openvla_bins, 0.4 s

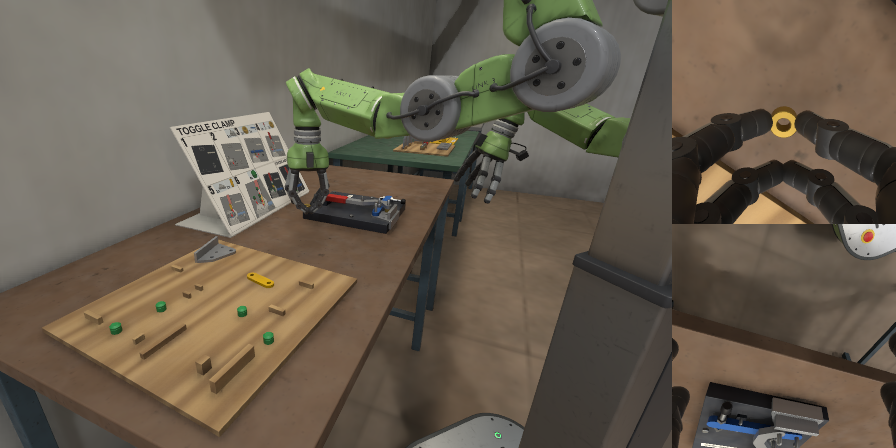R 366 -99 967, -36 86 37, -2 39 -92, 126, tips 18 -74 147, 18 74 147, -18 74 147, -18 -74 147. L -66 -44 852, -2 92 38, 98 -6 19, 13, tips 18 14 146, 18 -15 146, -18 -6 146, -18 5 146. Base. Camera 391, 1 -92 -39

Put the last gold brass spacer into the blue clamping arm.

128 128 128 128 128 128 255 128 128 128 128 128 128 128 128 128 128 128 128 178 114 164 128 171 145 0 128 128 128 128 128 128 128 128 128 128 128 128 128 128 128
